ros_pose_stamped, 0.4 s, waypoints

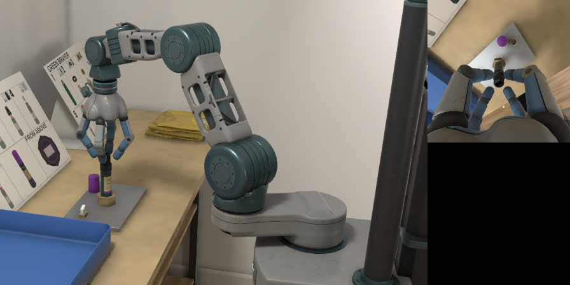R 577 -205 155, 0 0 -100, -100 -3 0, 36, tips 0 -28 157, 28 0 157, 0 28 157, -28 0 157. Base. Camera 142 1242 761, 11 -93 -36, -99 -13 5
pose: {position: {x: 0.5773, y: -0.2053, z: 0.1545}, orientation: {x: -0.718, y: 0.696, z: 0.000, w: 0.001}}
gripper: {position: 0.0364}
thumb: {thumb_x: 0.0000, thumb_y: -0.0278, thumb_z: 0.1569}
index: {index_x: 0.0277, index_y: 0.0000, index_z: 0.1573}
middle: {middle_x: 0.0000, middle_y: 0.0275, middle_z: 0.1571}
ring: {ring_x: -0.0277, ring_y: 0.0000, ring_z: 0.1571}
base: {forward: 0.0000, left: 0.0000, turn_left: 0.000}

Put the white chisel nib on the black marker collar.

pose: {position: {x: 0.5776, y: -0.1600, z: 0.1734}, orientation: {x: -0.827, y: 0.552, z: -0.099, w: 0.040}}
gripper: {position: 0.0366}
thumb: {thumb_x: 0.0000, thumb_y: -0.0279, thumb_z: 0.1569}
index: {index_x: 0.0282, index_y: 0.0000, index_z: 0.1573}
middle: {middle_x: 0.0000, middle_y: 0.0282, middle_z: 0.1572}
ring: {ring_x: -0.0279, ring_y: 0.0000, ring_z: 0.1570}
base: {forward: 0.0002, left: 0.0000, turn_left: 0.000}
